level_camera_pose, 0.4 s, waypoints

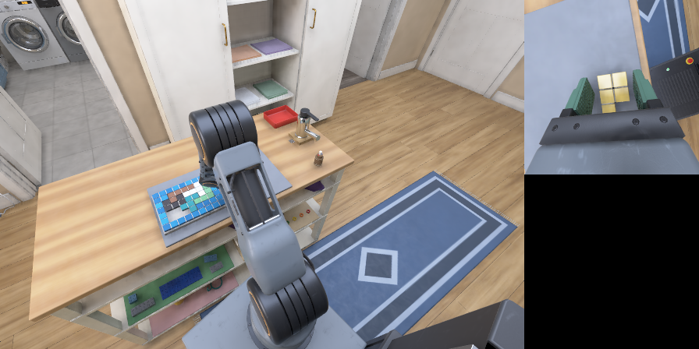R -49 674 543, 57 76 30, 46 0 -89, 62. Base. Camera 1514, 0 74 67, 100 0 0
R488668386557576530546500411062 B500500500

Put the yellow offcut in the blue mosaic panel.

R488669386558576530546500411037
